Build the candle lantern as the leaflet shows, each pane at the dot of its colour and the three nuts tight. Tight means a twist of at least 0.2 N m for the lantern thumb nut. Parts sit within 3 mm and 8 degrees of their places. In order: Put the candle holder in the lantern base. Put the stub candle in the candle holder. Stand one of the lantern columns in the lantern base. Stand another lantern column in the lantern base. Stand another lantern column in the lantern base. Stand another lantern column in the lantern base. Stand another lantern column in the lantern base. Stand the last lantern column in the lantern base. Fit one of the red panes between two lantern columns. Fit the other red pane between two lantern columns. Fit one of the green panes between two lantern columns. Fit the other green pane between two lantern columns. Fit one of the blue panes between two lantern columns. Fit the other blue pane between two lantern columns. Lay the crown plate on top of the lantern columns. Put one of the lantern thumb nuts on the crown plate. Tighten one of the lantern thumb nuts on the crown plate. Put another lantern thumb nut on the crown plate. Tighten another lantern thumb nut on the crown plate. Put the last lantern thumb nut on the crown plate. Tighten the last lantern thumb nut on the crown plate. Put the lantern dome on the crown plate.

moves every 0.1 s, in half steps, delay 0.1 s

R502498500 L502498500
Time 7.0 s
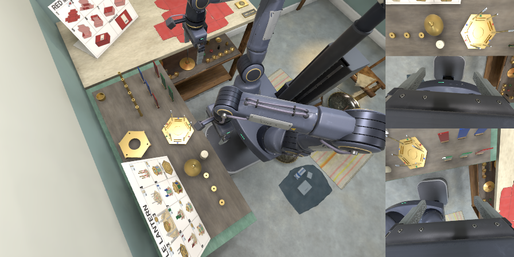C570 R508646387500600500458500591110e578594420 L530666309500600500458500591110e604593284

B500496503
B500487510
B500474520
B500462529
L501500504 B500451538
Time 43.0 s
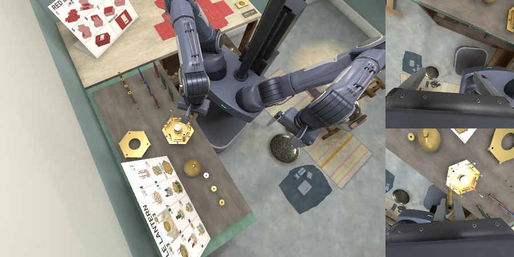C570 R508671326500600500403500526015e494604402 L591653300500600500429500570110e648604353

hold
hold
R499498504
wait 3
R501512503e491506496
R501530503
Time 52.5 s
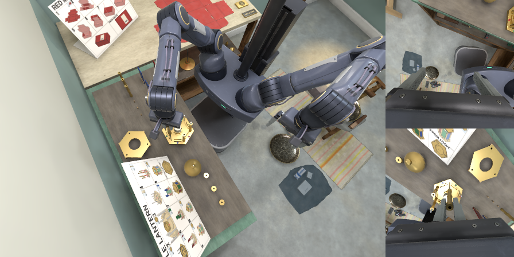C570 R484671312499600500403499526015e489613391 L591653300500600500429500570110e648604353

hold
hold
R501512503
R501530503
R499552502
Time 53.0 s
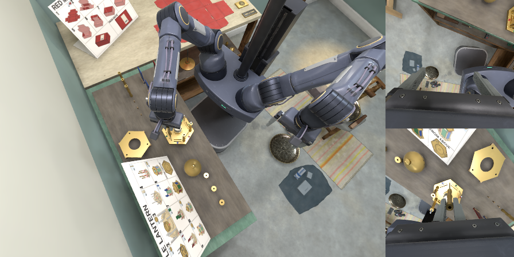C570 R484673312499600500403499526015e489614391 L591653300500600500429500570110e648604353

R499568502
R499576504e480520494
R501574503
R501568503
R501562503
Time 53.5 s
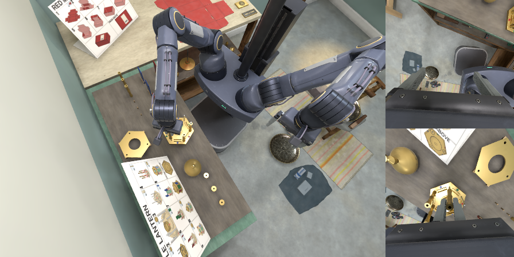C570 R484691312499600500403499526015e485617389 L591653300500600500429500570110e648604353

R501546503
R501530503500500500513
R501512503
hold
hold
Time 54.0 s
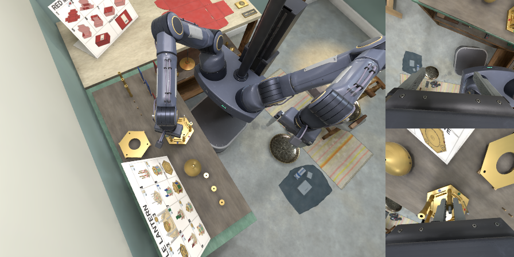C570 R484700312499600500403499526015e484620388 L591653300500600500429500570110e648604353

hold
hold
hold
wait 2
R501482503
R498460503
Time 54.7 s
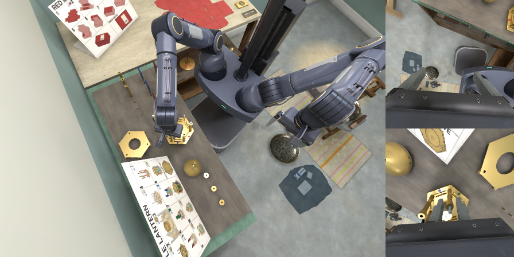C570 R484700312499600500403499526028e484620388 L591653300500600500429500570110e648604353

R489434512
R478424526500500500506
R457446551
R438482572
R427504584
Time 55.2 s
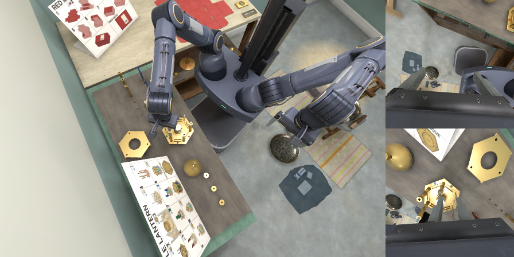C570 R478686319499600500403499526034e484615394 L591653300500600500429500570110e648604353

R426506585e472488570
R427506584
R429506582
R427508584
R427508584
